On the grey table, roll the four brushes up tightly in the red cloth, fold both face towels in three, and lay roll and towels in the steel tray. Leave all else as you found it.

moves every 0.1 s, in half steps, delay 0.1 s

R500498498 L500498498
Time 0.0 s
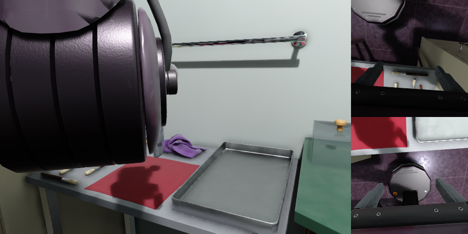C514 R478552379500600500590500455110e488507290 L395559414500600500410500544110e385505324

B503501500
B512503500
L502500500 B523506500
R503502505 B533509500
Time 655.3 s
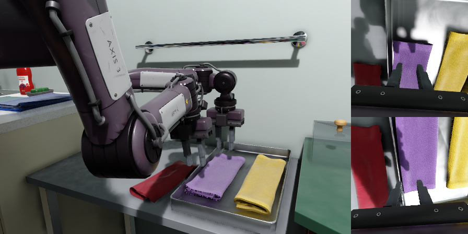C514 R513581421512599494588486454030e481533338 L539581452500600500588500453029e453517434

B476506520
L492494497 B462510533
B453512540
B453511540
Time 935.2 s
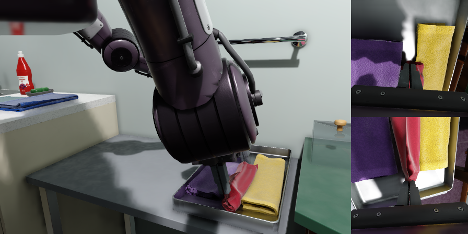C514 R528586393523597488585474454002e508517316 L554591442527596489583471453002e464500428

R499496499 L497486500
R499494499 L496486498
R499494499 L496486498
R497494497 L496486498
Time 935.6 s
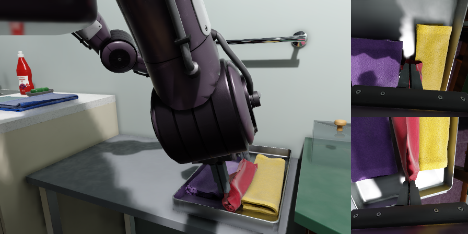C514 R528586393523597488585474454002e507518316 L554588442527596489583471453002e463500429

R499494499 L494486500
R499492499 L494486500
R499492499 L494486500
L496488498
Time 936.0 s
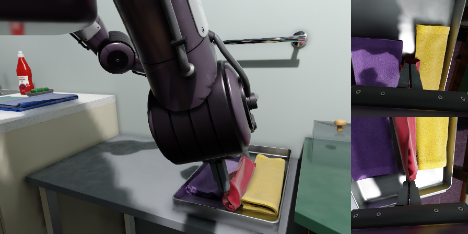C514 R528584393523597489585474454002e507518316 L553586442527596489583471453002e461501430

hold
hold
L499498499
hold
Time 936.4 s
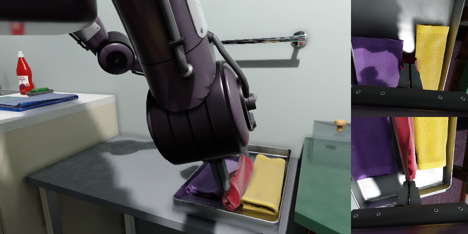C514 R528584393523597488585474454002e506518316 L553585442527596489583471453002e461501430

R500496497 L499496499
R500488497 L499488499
R499482499 L500482497
R500480497499500499500 L500480497
R502482496 L500482497499500501500
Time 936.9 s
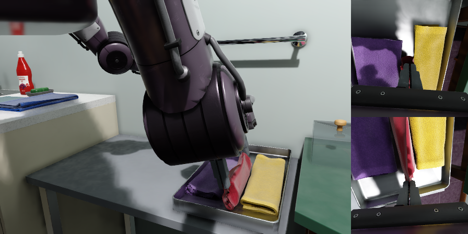C514 R528582393523597489585475454002e505518316 L554583442527596489583471453002e460501430

R502486496 L502486496
R503490497 L503490494
R506494495 L505494493
R510496491500500497500 L509494492
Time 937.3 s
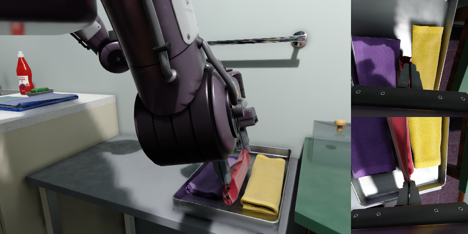C514 R529579393523596488585474454002e503519317 L554581442527596488583471453002e461501430

R516496488 L515496489
R520496487 L519496488
R522496488 L519496488500500497500
R519498488 L516496488
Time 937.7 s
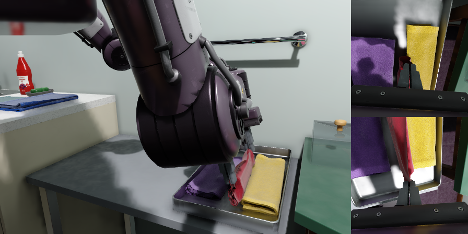C514 R532579391524596488584473454002e504519315 L558580441527596488583471453002e465499429

R513498491499500499500 L512496492
R509498492 L507496493
R504502496499500496500 L500502494499500499500
R501506499499500496500 L497504497499500496500
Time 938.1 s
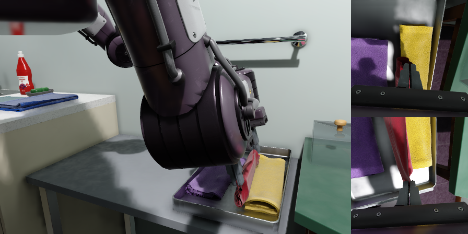C514 R536579389525596487584472454002e505519314 L561580439528595488583470453002e467497428

R499510499499500496500 L496508498497500494500
R499510499499500496500 L496508498497500494500
L497504500
hold
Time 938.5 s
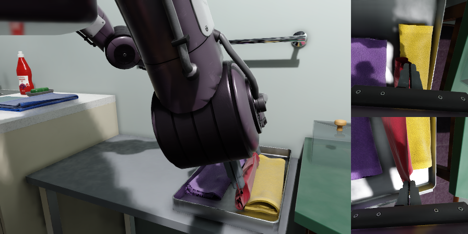C514 R536581389528595486583469454002e508518314 L561582439531594486582466453002e466498428

hold
hold
hold
R497490500 L494490500
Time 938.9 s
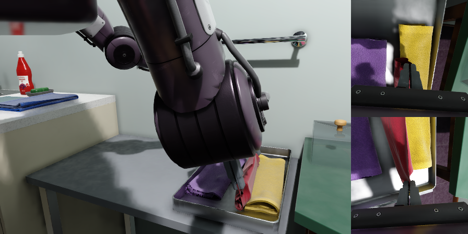C514 R536581389528595486583469454002e508518314 L561582439531594486582466453002e466498428

R496482501 L492482500
R494482500 L493480498
R496484498499500501500 L494482497
R499486499 L497486497
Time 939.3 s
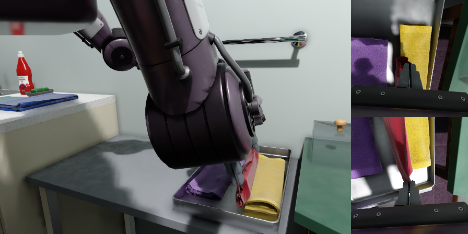C514 R535578389528595486583469454002e506518314 L560579439531594486582466453002e464499429

R500490500 L499490499
R502496496 L500494497
R506498495 L503496494
R509498492 L506498492499500499500
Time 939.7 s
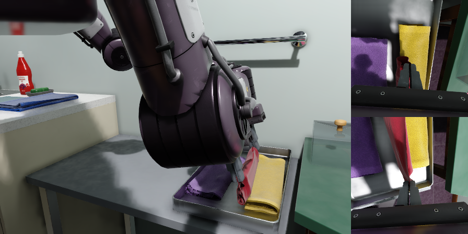C514 R536577389528595486584469455002e505519315 L560578439531594486582466453002e464499429

R512498492500500497500 L509498492
R509500492 L507498493
R506500495 L506496495500500497500
R503500497499500499500 L500498497
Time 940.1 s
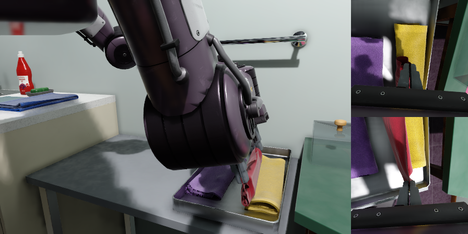C514 R538577388529595486583468455002e506519314 L562578438532594486582465454002e466498429

R501502499 L497502500497500497500
R499506499499500496500 L497506500497500497500
R499508499 L496508498
R497510500500500497500 L494510497500500497500
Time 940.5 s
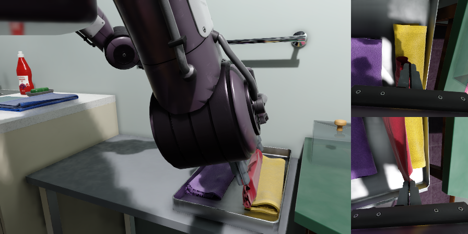C514 R538578388531594484582466455002e508518314 L563579438534593484581463454002e466498429

R494512500499498499500 L494510500
R496508498 L494506500500500497500
hold
hold
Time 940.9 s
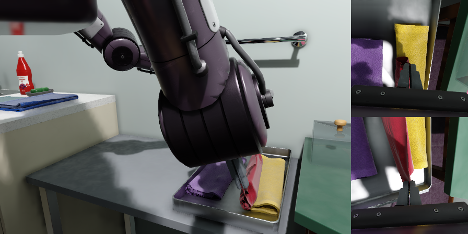C514 R538580388532593484583465456002e509517314 L562582438535592484580462454002e465499428

hold
hold
R493502501499502496500 L494500500497500497500
R487504504497502494500 L491504502496500493500
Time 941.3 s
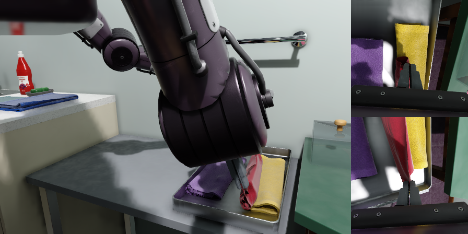C514 R538580388532593484582464456002e509517314 L562581438536592484580461454002e464499428

R486506505497500494500 L487506504496498493500
R486506505497500494500 L487506504496498493500
R487506506499500493500 L487506504496500493500
R487506506499500493500 L489504502496500493500
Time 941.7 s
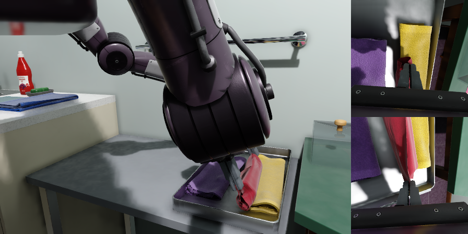C514 R535582389536592482580460456002e511517316 L560583439540590482578456456002e461502429

R487508504 L489506502496500493500
R489506502499500496500 L489506502497500494500
R489506502499500496500 L489504502497500494500
R487506504497500497500 L487504501497500494500
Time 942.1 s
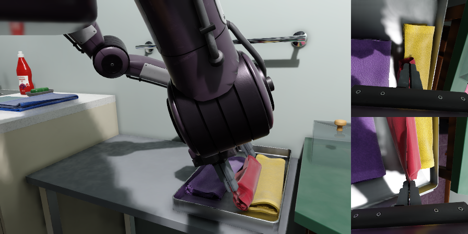C514 R532584391540590481578456457002e511516318 L558585440545587479576451457002e457504430

R487508504497500497500 L487504504497500494500
R486506505499500496500 L487504504496500493500
R487506504499500496500 L487504504496500493500
R490506504499500496500 L489504502497500494500
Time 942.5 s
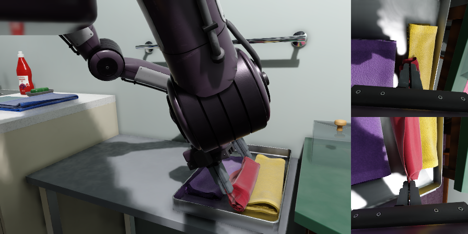C514 R530585392542588479577453457002e511515320 L556586441548585477574447458002e454506431

R489508502499500496500 L490504501497500494500
R487508504499500496500 L490506501497500494500
R487508504 L489504502497500494500
R490508504499500499500 L489504502497500494500
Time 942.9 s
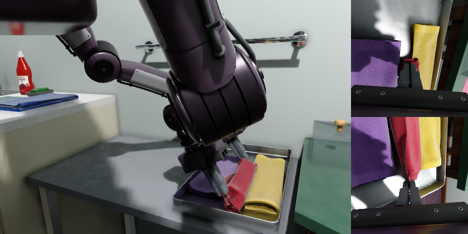C514 R528587393545587478576450458002e511514323 L554588442552582475571443460002e451507431

R490508504497500497500 L490504501499500496500
R490508504499500496500 L490504501499500496500
R489508502 L491504502497500494500
R489508502500500497500 L491502502497500494500
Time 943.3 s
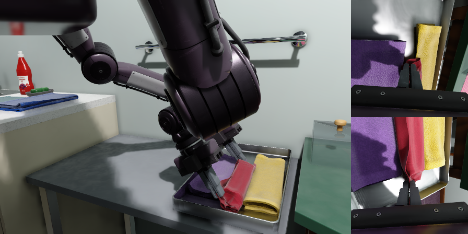C514 R525590395547585477574448458002e511513326 L551589443555579474569439461002e449508431

L494500500
hold
hold
hold
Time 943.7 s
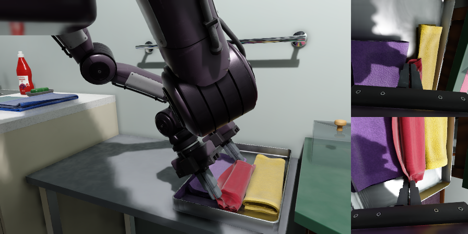C514 R524591395548585477574447458002e510513328 L551590444557578473567437461002e448508432

L497498497
R497500497
R496502498 L494500500
R492506500499500501500 L494502500
R492508500 L494502500501500501500
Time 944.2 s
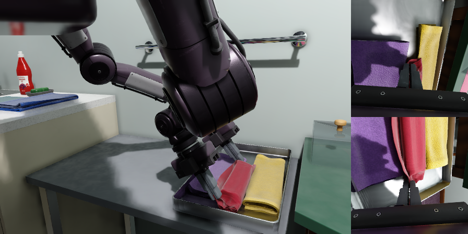C514 R524591395548585477574447458002e510513328 L550590444557578473567437461002e448508432

R492508500 L494502500
R494506500500498500500 L494502500
R497504500 L496502498501500501500
R499504499 L499502499504500504500
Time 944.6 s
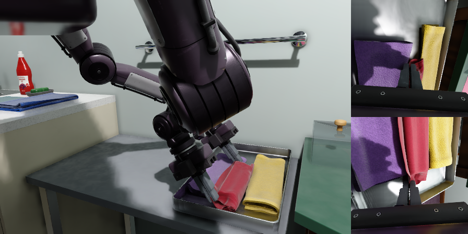C514 R522593396547585476574447459002e509513329 L549591444556578474568438461002e447508432

R499506496501500501500 L500502497505500506500
R499506496503500503500 L502502496504500507500
R500504497 L504502496503500506500
R500504497501500504500 L504504496503500506500
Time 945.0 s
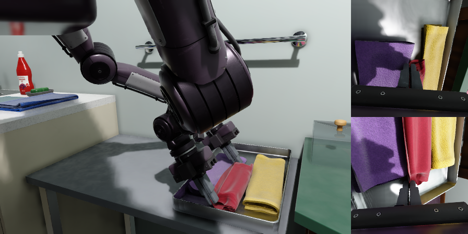C514 R522594396547585477575448459002e509513329 L549592444553581476570442459002e449507432

L503504494504500507500
R500502497
hold
R500500497
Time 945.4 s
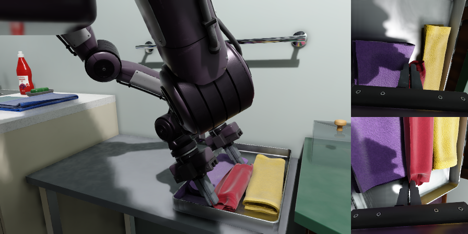C514 R522595396545586477576450459002e509513329 L551593444550584477573446458002e451506431

hold
R500500497500500500510 L499500499500500500510
hold
L499498496
hold
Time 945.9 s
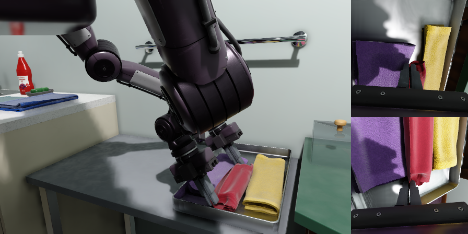C514 R522595396545586477576449459002e509513329 L550593444550584477573445458002e452506431

hold
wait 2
R500498497 L499498499
R502498496 L500498497
R503496494 L502496496
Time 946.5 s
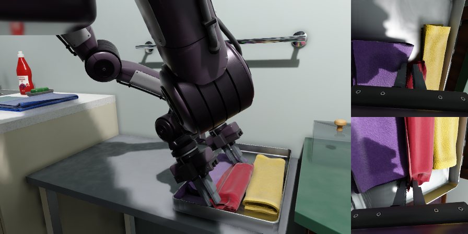C514 R522595395545586477576449459012e509513329 L551593444550584477572445458012e451506431

R504496496 L503496494
hold
hold
R499496499 L497496497
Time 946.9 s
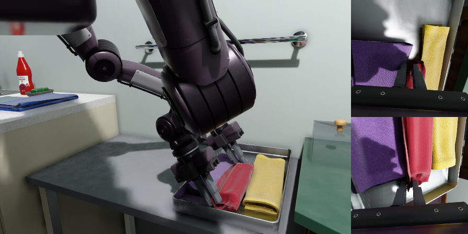C514 R523595395545586477576450459012e510513328 L551593444550584477573445458012e452506431

R496492498 L496492498
R494488500 L492488500
R493486501 L490484501e492506497
R489484502 L490482501
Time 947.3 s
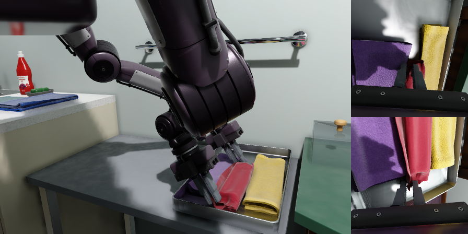C514 R522593395545586477576450459012e510513328 L551591444550584477573446458012e450507431

R489480502 L490480501
R490478501 L490478504
R493478501501500501500 L489478502501500501500
R494478500504500507500 L489478502504500507500
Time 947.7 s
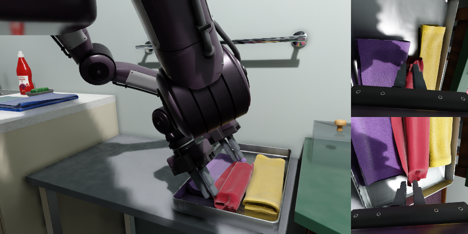C514 R520589396545586477576450459012e508514327 L549588445550584477573446458012e447508432

R494476500506502513500 L491476502508500515500
R494474497509502516500 L493472504508500517500
R496470498511500517500 L490470504509500519500
R497466497509500516500 L490468504509500519500
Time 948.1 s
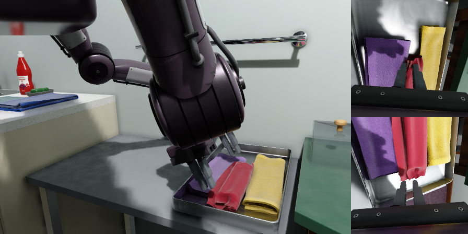C514 R519585397539590480579456457012e506516323 L547583446544588481576452456012e447507433

R496466496508500515500e473510492 L491468505509500516500
R497480497505500509500 L493480501507500510500
L496492498
hold
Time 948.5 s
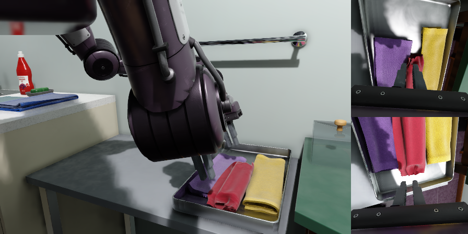C514 R519578397527595487584469454012e501519320 L545577447532594487582466454012e449505434

hold
L500498497
hold
R505496485503502503500
